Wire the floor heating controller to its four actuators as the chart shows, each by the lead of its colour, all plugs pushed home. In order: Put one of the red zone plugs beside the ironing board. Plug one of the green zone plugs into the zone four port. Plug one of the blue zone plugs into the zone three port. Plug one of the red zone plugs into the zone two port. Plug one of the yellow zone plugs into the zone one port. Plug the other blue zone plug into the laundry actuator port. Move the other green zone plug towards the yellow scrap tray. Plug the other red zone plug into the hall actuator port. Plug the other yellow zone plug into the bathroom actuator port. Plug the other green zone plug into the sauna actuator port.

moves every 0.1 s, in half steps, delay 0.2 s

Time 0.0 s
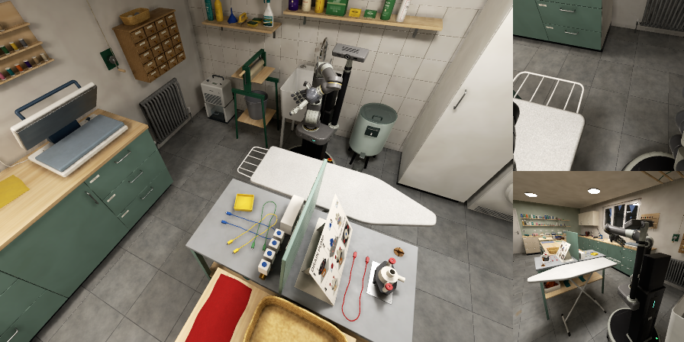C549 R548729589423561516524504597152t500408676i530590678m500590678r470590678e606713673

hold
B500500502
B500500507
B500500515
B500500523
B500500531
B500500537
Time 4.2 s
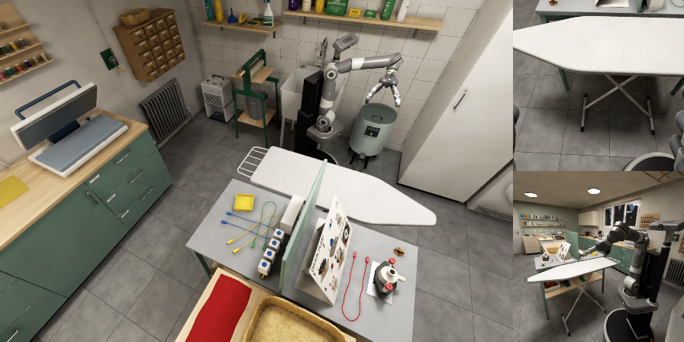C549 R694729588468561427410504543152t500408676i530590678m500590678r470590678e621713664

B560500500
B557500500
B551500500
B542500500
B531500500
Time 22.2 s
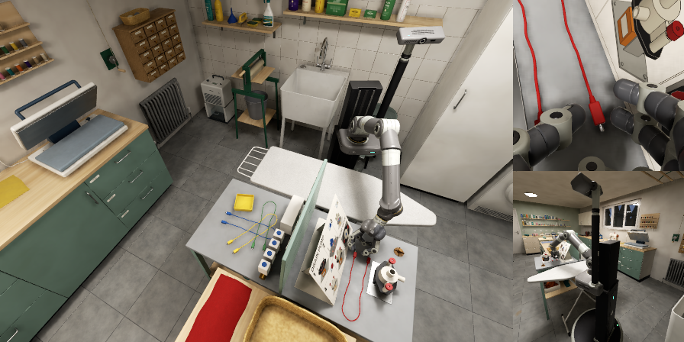C549 R613801373456579458431500572024t500475676i530523678m500522678r470475619e655705492

R498530496
R498524498
R498518500
R498516502t500500501
hold
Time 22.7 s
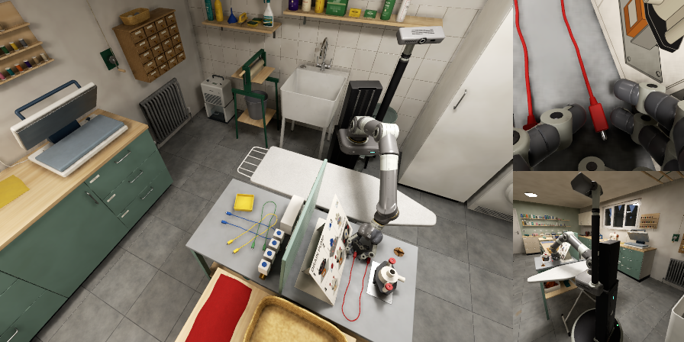C549 R611809372456579457430500572023t500476675i530523678m500522678r470475619e654710489

hold
R498512504t500498502
R496510504
Rt500497502
hold
Rt500498500
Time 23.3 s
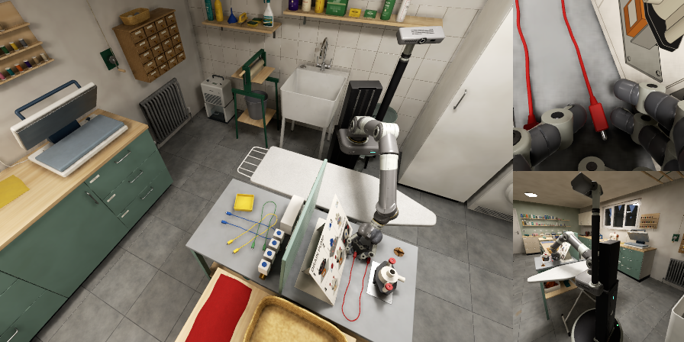C549 R611808372456578456430501571023t500476676i530523678m500522678r470475619e654709489

hold
Rt500501499m500494501
Rt500512500m500487495
R498510502t500518495m500487495
Rm500487495
Rt500513495m500487494
Rm500487494
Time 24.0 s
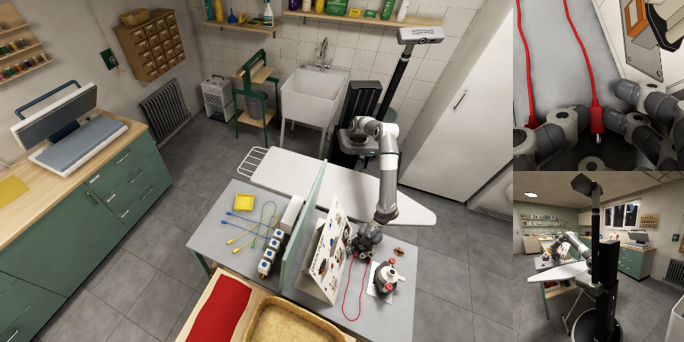C549 R611809372456579456430501571009t500482676i530523678m500514675r470475619e654709489

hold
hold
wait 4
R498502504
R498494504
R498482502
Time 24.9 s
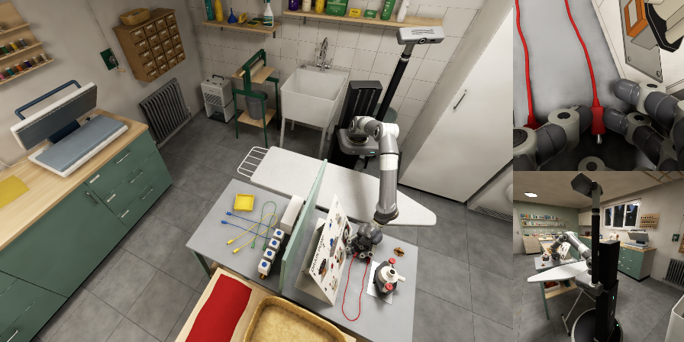C549 R611809372456579456430501571008t500482675i530523678m500514675r470475619e654710489

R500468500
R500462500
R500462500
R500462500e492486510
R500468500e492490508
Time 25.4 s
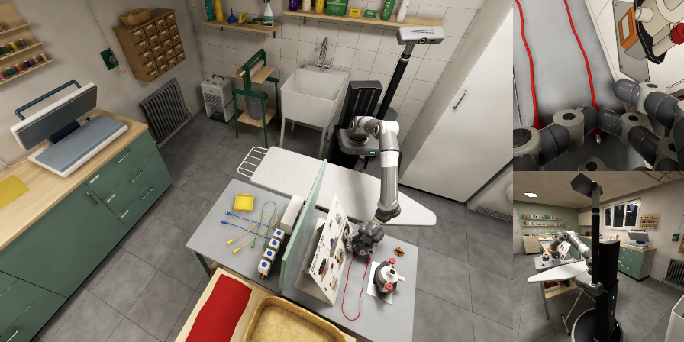C549 R611802372456579457430500572000t500488673i530523678m500507672r470475619e654707491

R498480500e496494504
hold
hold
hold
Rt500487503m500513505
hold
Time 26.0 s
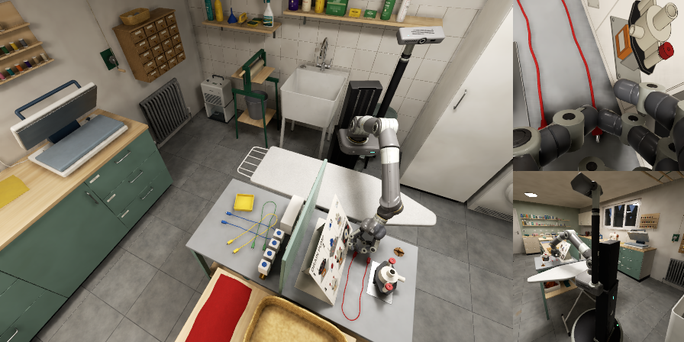C549 R611796372456579457430500572000t500488673i530523678m500507672r470475619e653704493

Rm500513505
Rt500494501m500507502
Rm500504501
hold
hold
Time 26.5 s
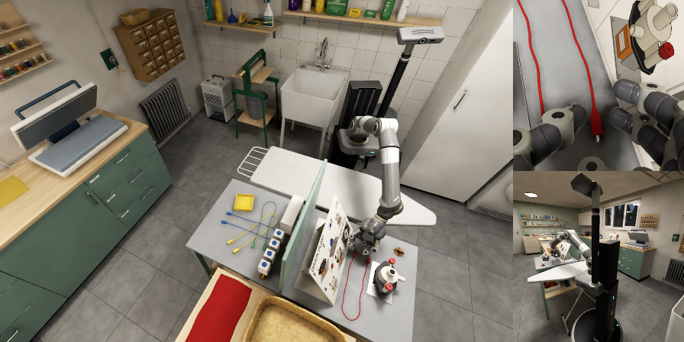C549 R611796372456579457430500572022t500476676i530523678m500522678r470475619e653704493

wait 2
R502518502496502500500
R502534504492506498500
R502540504490506496500
R500536502490504498500
R502532504494504498500
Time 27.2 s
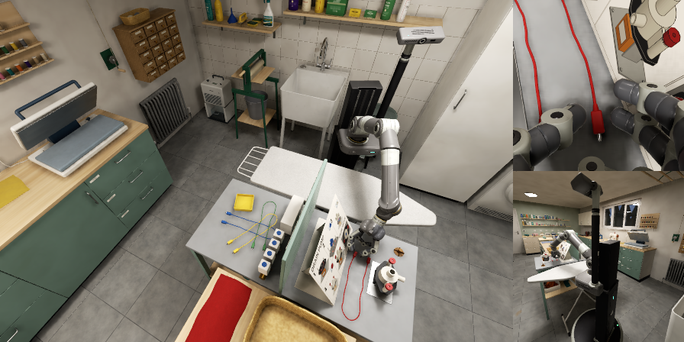C549 R611801372456578455432504574024t500475676i530523678m500522678r470475619e654705492

R504528502496502498500
R500524502
R498518500498502500500
hold
R502508500
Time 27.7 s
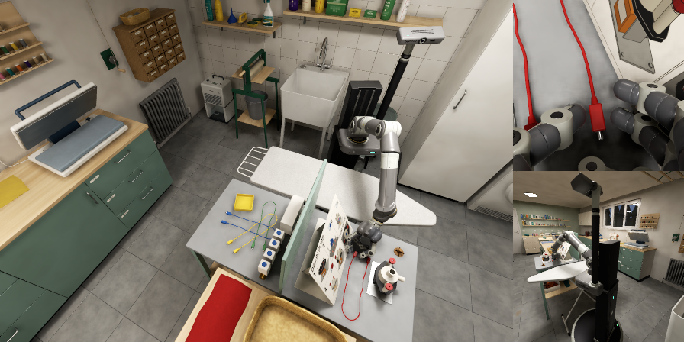C549 R611809373456576453434508575023t500475676i530523678m500522677r470475619e657707490

hold
Rm500500501
Rt500504501m500501501
Rm500499501
Rt500505500
Rt500506499
Rt500506499
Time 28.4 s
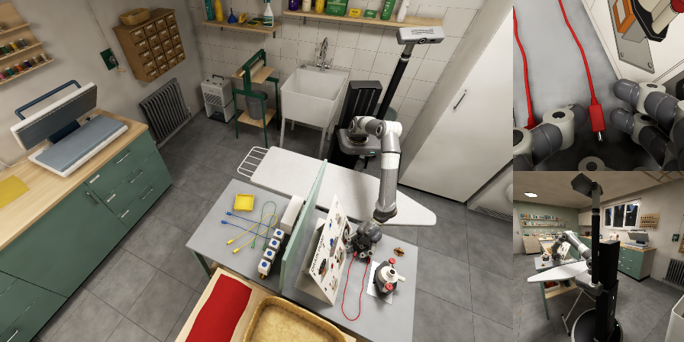C549 R611809373455576453435508575021t500478677i530523678m500522677r470475619e657707490

hold
hold
Rt500502500
Rt500502500
Rt500503500
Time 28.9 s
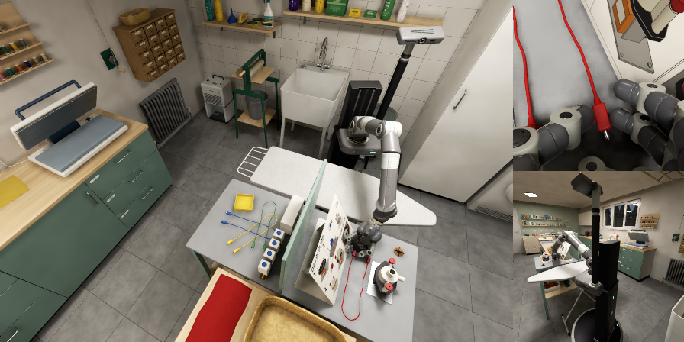C549 R611809373455576453435508575014t500484676i530523678m500521678r470475619e657707490

Rt500503500
Rt500503499
Rt500503499
hold
Rt500502498
R500506500t500501498
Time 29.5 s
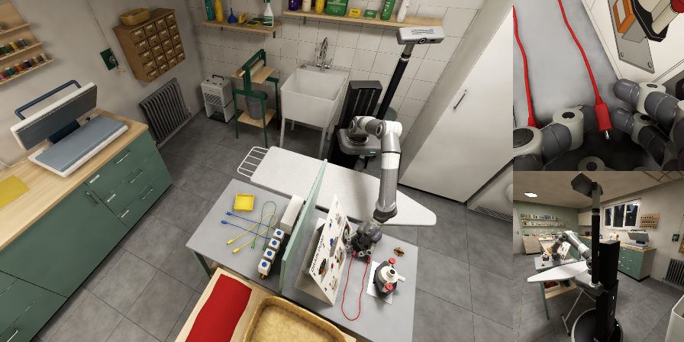C549 R612809373455576453435508575012t500486676i530523678m500522678r470475619e657707490

R500504500t500500498
R500502500t500498499
Rt500498501
Rt500498502
R504500502t500499502
R510500506t500501501
R521500517
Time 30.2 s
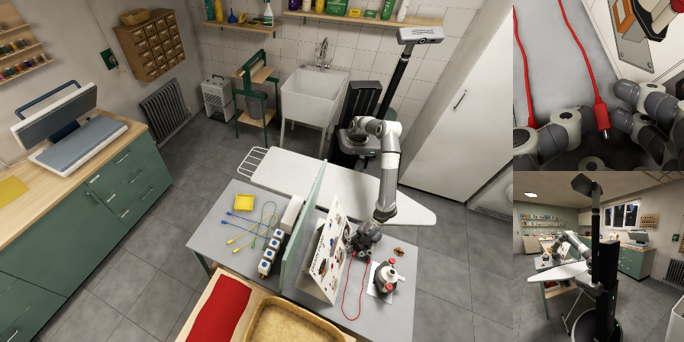C549 R612808373455576453435509575014t500484675i530523678m500521678r470475619e657707490

R537500529
R553500540t500501499e559474520
R560502548t500502499e581474525
R562500550e585478527
R558500548t500502499e579482529
